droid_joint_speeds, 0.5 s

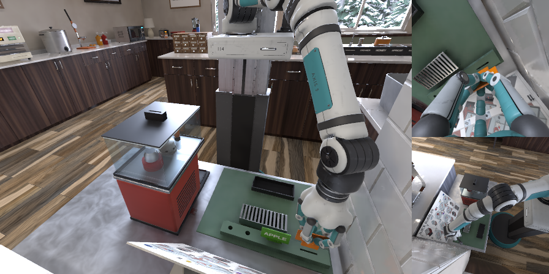R joints -31 80 59 0 40 30, 619 332 99, 0 0 -100, 100 0 0, 12, tips 0 -10 147, 9 -2 148, 9 14 147, -9 14 147, -9 -2 148. Torso joints 847. Base. Camera 976 197 576, -79 -32 -53, -35 93 -4

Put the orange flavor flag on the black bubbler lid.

[0.20, -0.66, 0.81, -0.10, -0.14, -0.12, 1.00, 0.000, 0.000, 0.000, 0.002, 0.002, -0.001, 0.000, 0.000, 0.000, 0.000, 0.000, 0.000, -0.002, 0.002, -0.001, 0.000, 0.000, 0.000, 0.000]
